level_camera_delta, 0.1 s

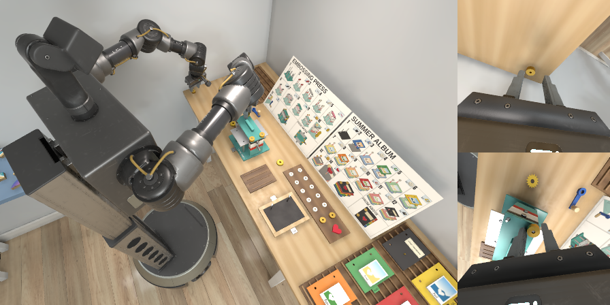R 58 879 791, 0 100 -1, 44 0 90, 31. L -233 965 1076, -22 94 26, -76 0 -64, 38. Base. Camera 1027, -3 84 54, 100 4 0

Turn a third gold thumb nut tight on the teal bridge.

R499500500500477500485 L500500500 B500500500
